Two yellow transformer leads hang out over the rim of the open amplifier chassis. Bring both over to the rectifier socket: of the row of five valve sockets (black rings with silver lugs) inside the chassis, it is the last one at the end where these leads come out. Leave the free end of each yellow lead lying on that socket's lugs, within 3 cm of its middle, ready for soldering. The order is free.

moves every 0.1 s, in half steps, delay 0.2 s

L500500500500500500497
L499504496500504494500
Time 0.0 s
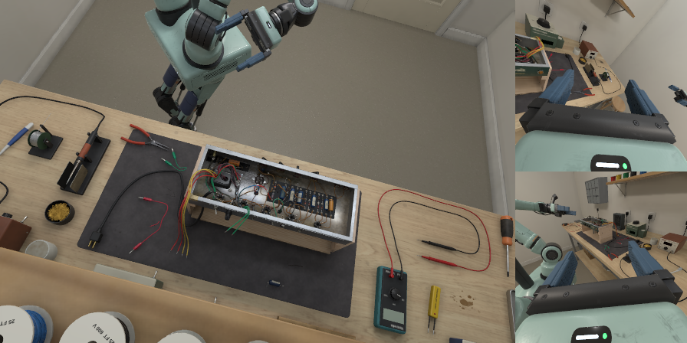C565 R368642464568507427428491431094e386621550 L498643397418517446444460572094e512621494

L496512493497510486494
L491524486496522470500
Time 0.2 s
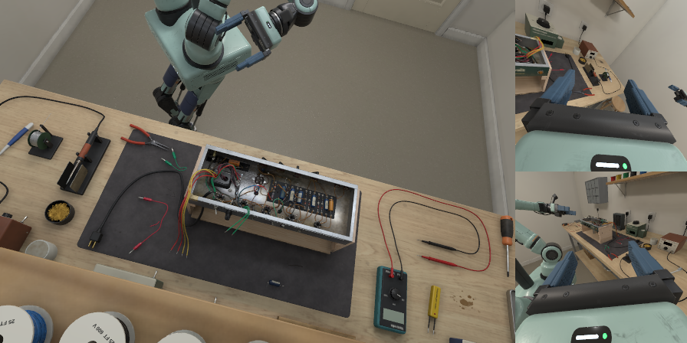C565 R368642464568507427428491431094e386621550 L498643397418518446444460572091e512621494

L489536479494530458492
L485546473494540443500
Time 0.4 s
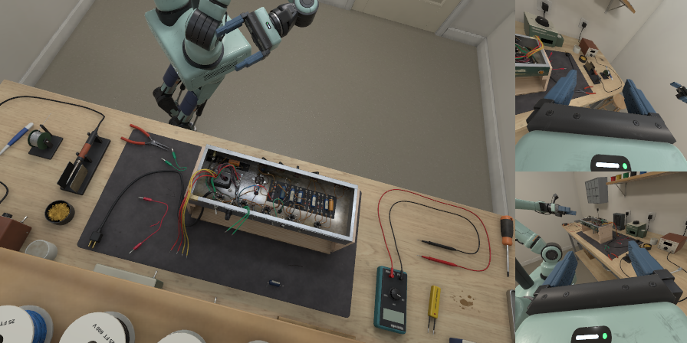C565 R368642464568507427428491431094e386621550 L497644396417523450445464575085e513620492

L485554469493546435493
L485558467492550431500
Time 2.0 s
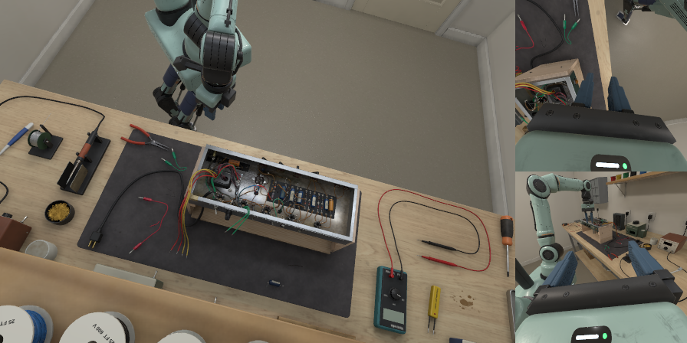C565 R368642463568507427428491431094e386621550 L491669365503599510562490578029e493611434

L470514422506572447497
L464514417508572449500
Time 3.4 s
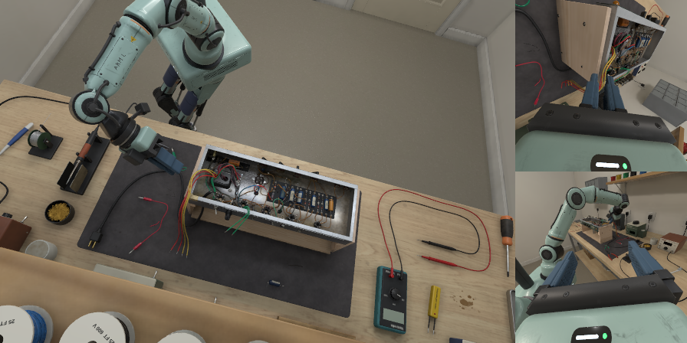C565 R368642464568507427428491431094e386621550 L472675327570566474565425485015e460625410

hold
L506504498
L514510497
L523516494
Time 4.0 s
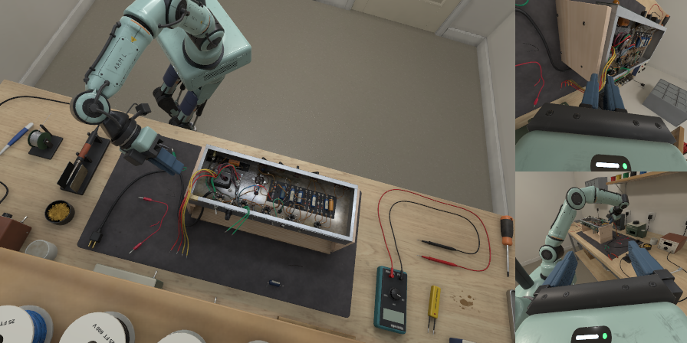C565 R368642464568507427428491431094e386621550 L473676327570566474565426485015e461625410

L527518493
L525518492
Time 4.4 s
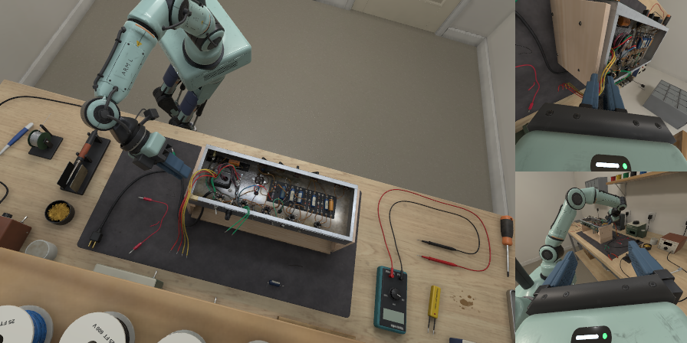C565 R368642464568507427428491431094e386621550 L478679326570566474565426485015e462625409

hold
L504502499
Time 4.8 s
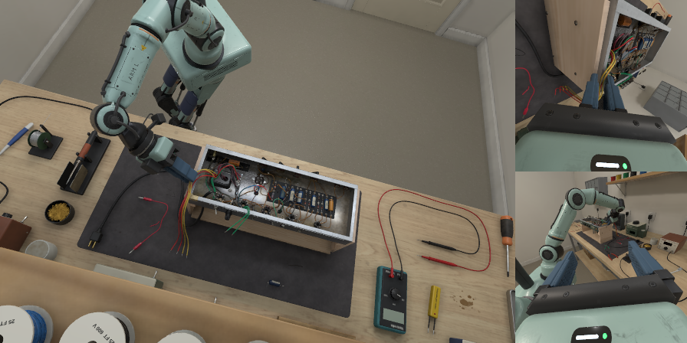C565 R368642464568507427428491431094e386621550 L481681325570566474565426485015e463625409

hold
hold
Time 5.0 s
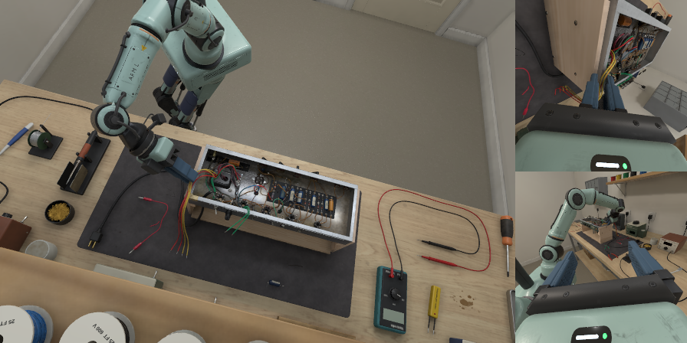C565 R368642464568507427428491431094e386621550 L481681325570566474565426485015e463625409

L500500500500500500485
hold
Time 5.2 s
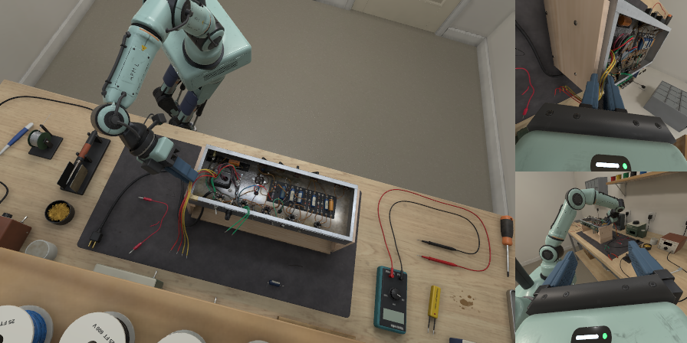C565 R368642464568507427428491431094e386621550 L481681325570566474565426485015e463625409

hold
hold
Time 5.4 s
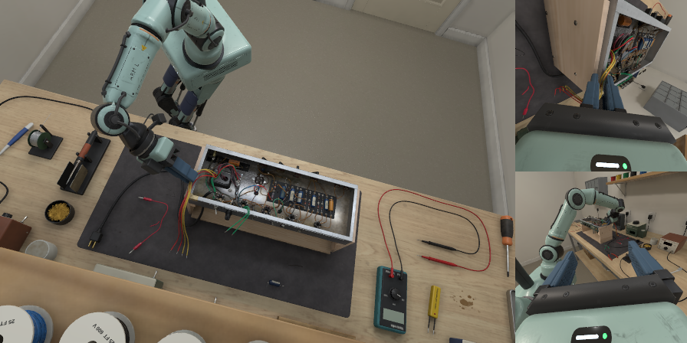C565 R368642464568507427428491431094e386621550 L481681325570566474565426485002e463625409

L500498500498500501500
L502494506487500504500
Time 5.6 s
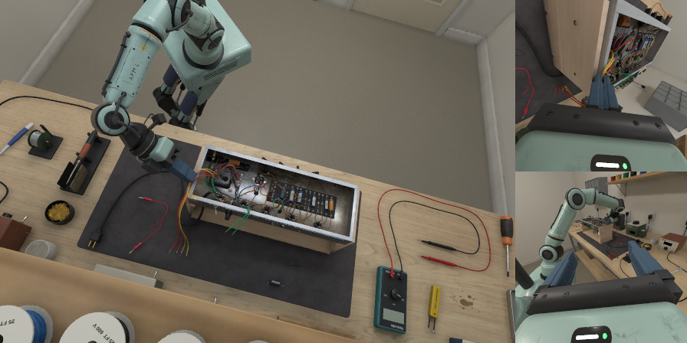C565 R368642464568507427428491431094e386621550 L481681325570566474565425485002e463625409

L504490511473500507500
L508486516461500509500
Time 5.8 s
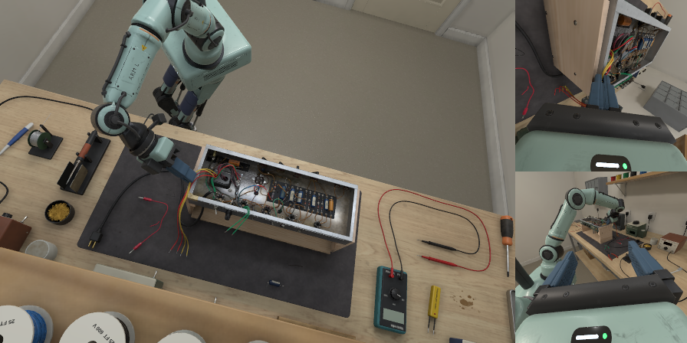C565 R368642463568507427428491431094e386621550 L481681325570566473565426486002e463625410

L511486520459500510500
L517482520461500509500
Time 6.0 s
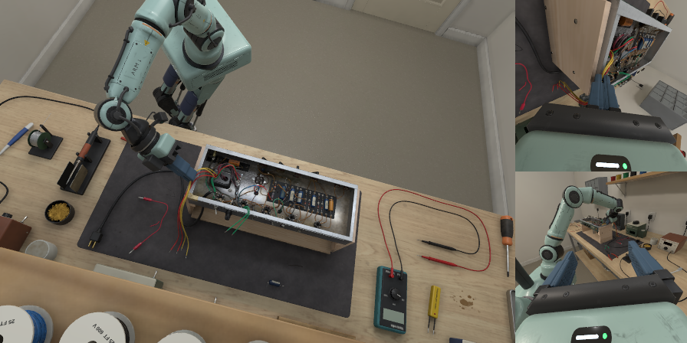C565 R368642463568507427428491431094e386621550 L481680326568565466567426494002e467621413

L525482517467500509500
L532478514475500506500
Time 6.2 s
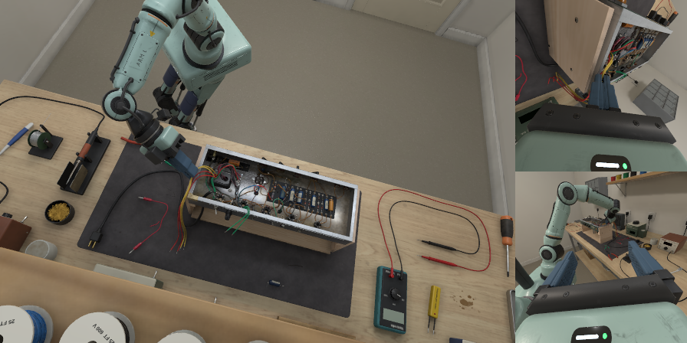C565 R368642464568507427428491431094e386621550 L482678328566562458569428503002e471618417

L539480510482500504500
L541482503492500503500
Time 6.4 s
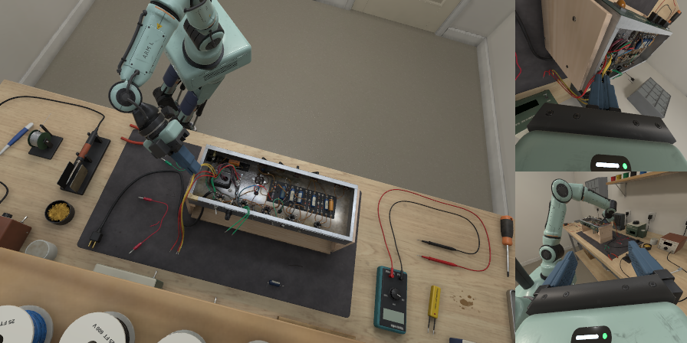C565 R368642464568507427428491431094e386621550 L485677329565560453571430509002e476615421

L539486497500500500500
L528492495
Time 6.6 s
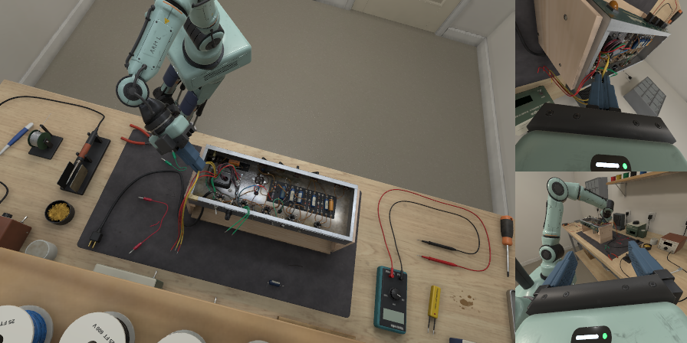C565 R368642464568507427428491431094e386621550 L489675330564559451572431511002e479614423

hold
hold
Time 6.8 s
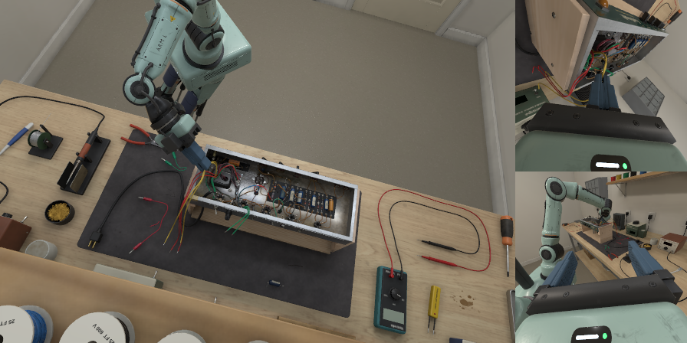C565 R368642464568507427428491431094e386621550 L491674329564559451571431511002e480614423

hold
hold
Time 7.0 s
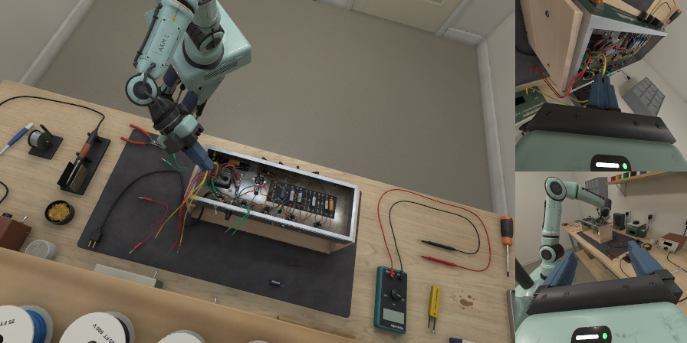C565 R368642464568507427428491431094e386621550 L491674329565559452571431511002e480614423

hold
hold
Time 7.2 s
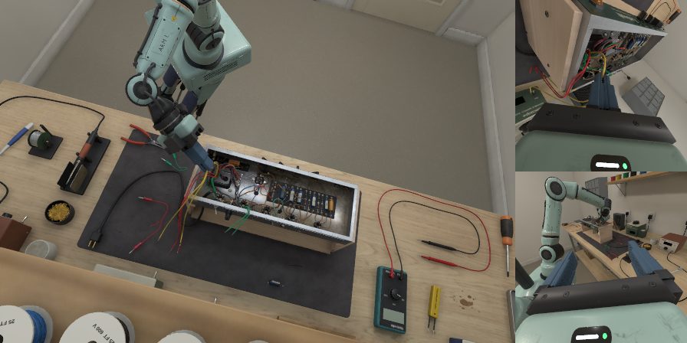C565 R368642464568507427428491431094e386621550 L491674329565559452571431511002e480614423

L508502497504492492510
L515504495507484483512
L523504492511474475500
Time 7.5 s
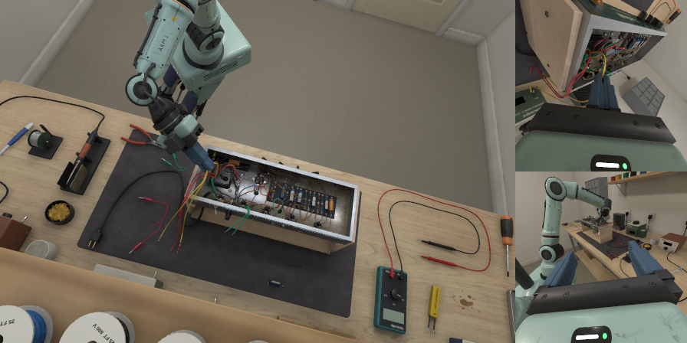C565 R368642464568507427428491431094e386621550 L491674329565559452571430511002e480614423

L525502492511470471500
L525500492511470469500
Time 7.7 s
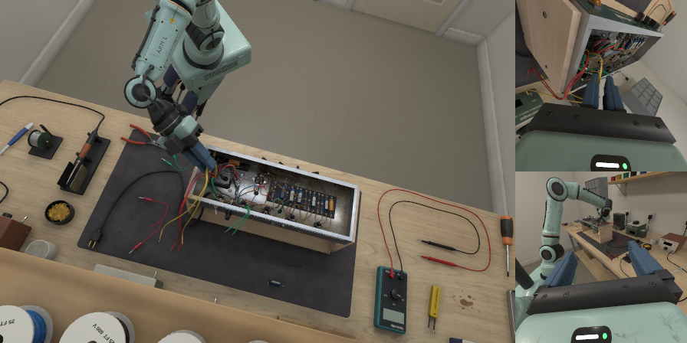C565 R368642464568507427428491431094e386621550 L493674329572555458565425513014e475616419

L522496490510470467500
L515488487507472464500
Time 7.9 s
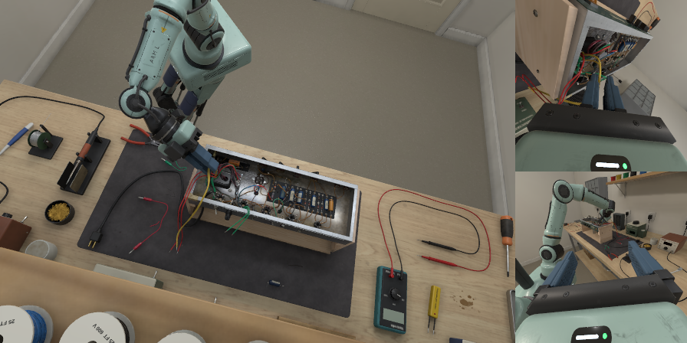C565 R368642463568507427428491431094e386621550 L495674328578552465559421516014e469620415

L507478483504472461503
L497470480499474460500
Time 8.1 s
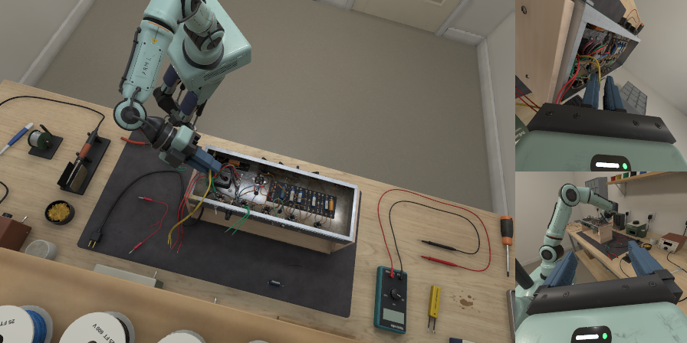C565 R368642464568507427428491431094e386621550 L497674327586545474550415518014e464624410

L494466477497476459504
L492462475497478459500
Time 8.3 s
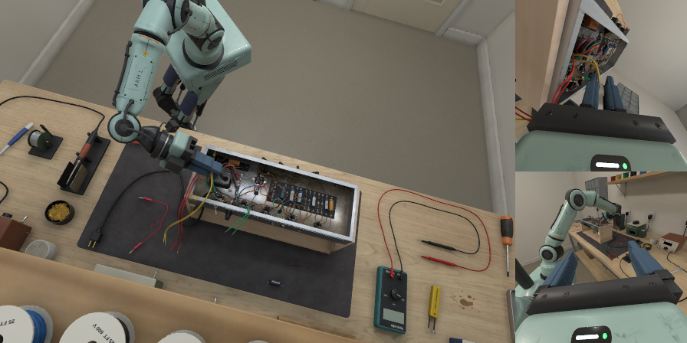C565 R368642463568507427428491431094e386621550 L497671325593532483535409521018e458630405

L491460473495482460504
L493452466492490463500
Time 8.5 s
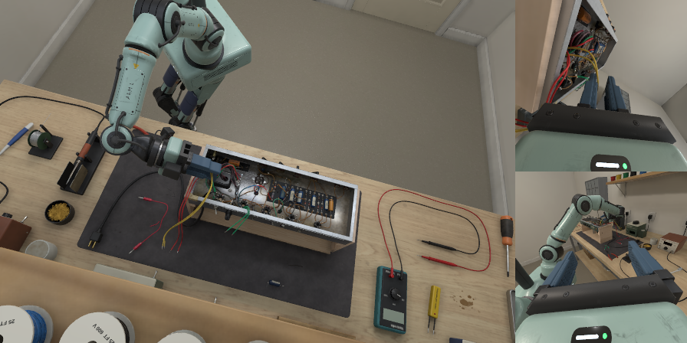C565 R368642464568507427428491431094e386621550 L497668323597521489523406524019e454637401

L492446458490500465504
L496442451490510472500
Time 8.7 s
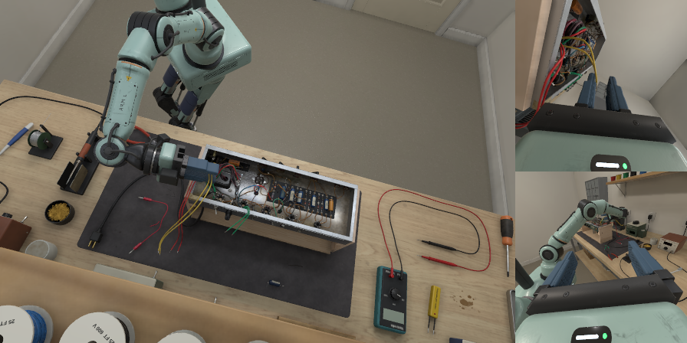C565 R368642463568507427428491431094e386621550 L496666322599512493514404526023e451644397

L494442445494520475500
L494444439498530482500
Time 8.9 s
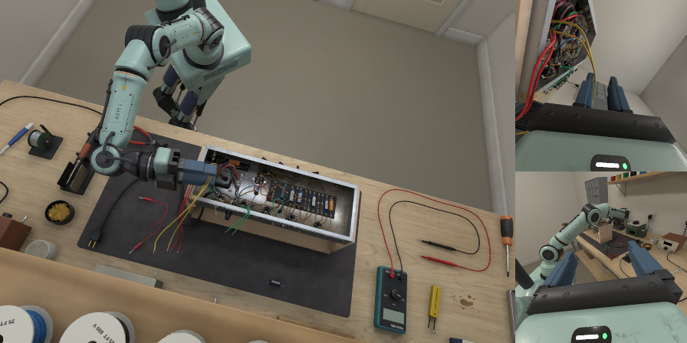C565 R368642463568507427428491431094e386621550 L495661318600502493504404529027e450648395

L490448434504538486503
L490452432506540494500
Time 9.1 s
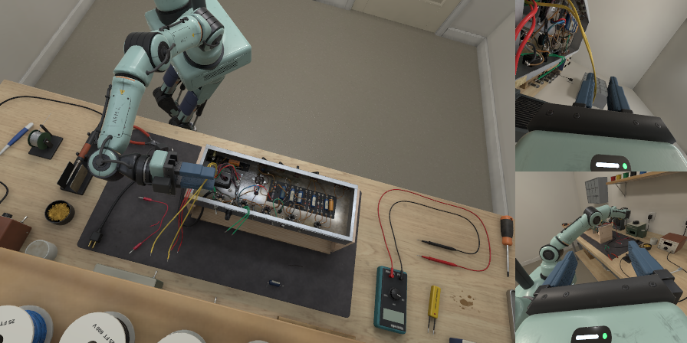C565 R368642463568507427428491431094e386621550 L495655312599494485499405531027e450649394

L490458432509540497500
L492466437509534501500
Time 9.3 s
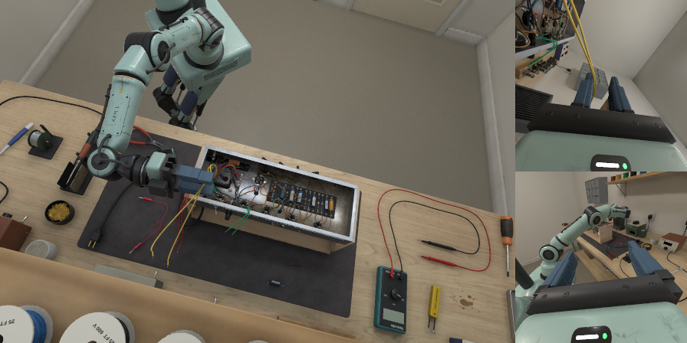C565 R368642464568507427428491431094e386621550 L494651306596491473499404529030e450646395

L493474448509526503500
L495484466505516503500
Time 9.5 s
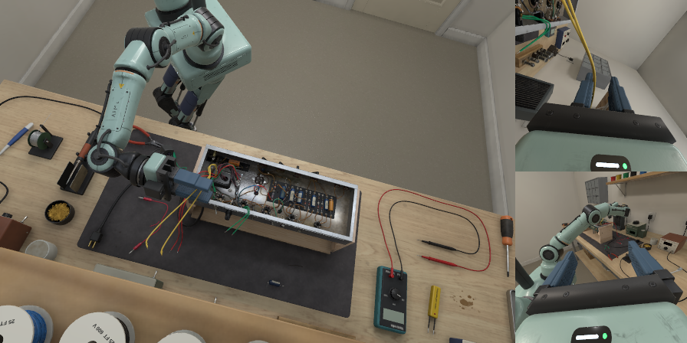C565 R368642464568507427428491431094e386621550 L494648302593492465502404527030e451645396

hold
hold
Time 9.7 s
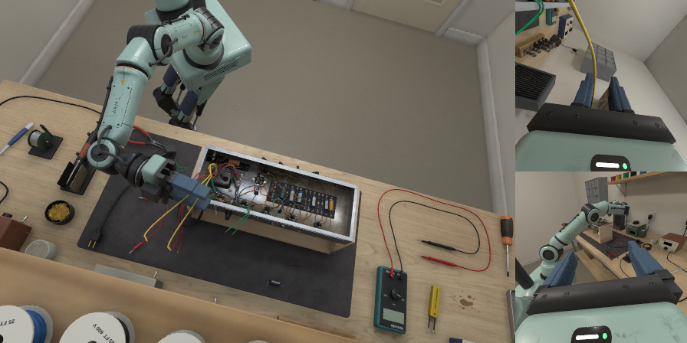C565 R368642464568507427428491431094e386621550 L493646297590494458505403524030e452644396

hold
hold
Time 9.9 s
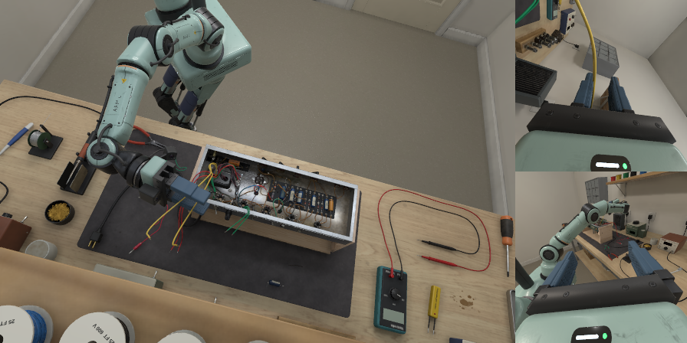C565 R368642464568507427428491431094e386621550 L493646297590494457505403524030e453644396

hold
L499508498500500500485
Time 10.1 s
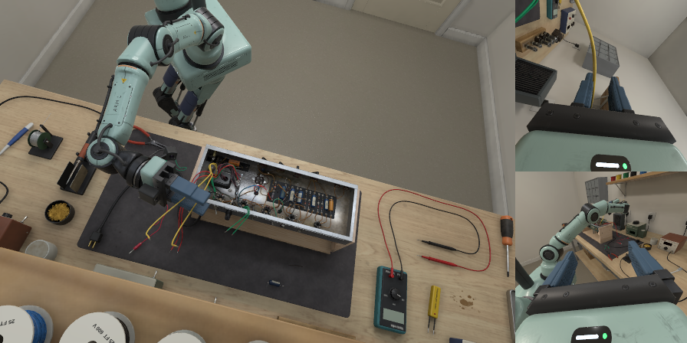C565 R368642464568507427428491431094e386621550 L493646297590494456505403524030e453644396

L501514496500500500470
L501522496
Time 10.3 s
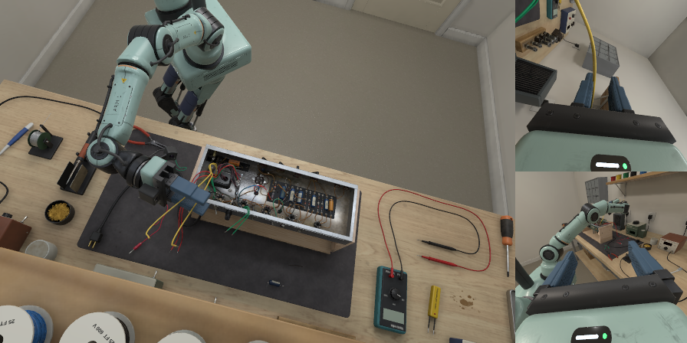C565 R368642464568507427428491431094e386621550 L493646297590494456505403524022e453644396

L500520494
L499514496
